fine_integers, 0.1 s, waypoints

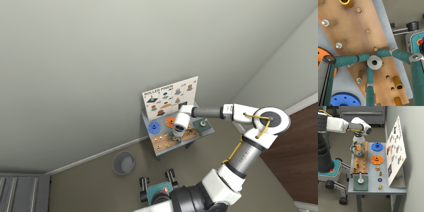R 421 -204 827, 0 0 -100, -70 72 0, 20, tips 0 -9 198, 18 8 198, -19 8 198. Base. Camera 195 -25 1723, 50 -12 -86, -24 -97 0
42057,-20420,82663,-11822,29104,32,2027,0,-915,19833,1822,836,19805,-1868,822,19845,0,0,0

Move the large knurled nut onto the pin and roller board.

42412,-20686,82550,-11911,29090,43,532,0,-394,19631,20,557,19313,107,391,19273,46,9,-1
